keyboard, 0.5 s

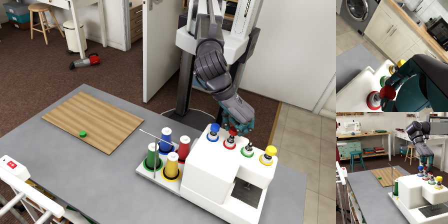R 242 507 523, 0 100 -1, 93 -1 -38, 22, tips 15 27 122, 24 64 123, 6 65 123, -8 29 64, -17 31 56. Base. Camera 798, 4 65 76, 100 -6 0

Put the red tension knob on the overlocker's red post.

> f11 s3 x15 thumb -1 0 -1
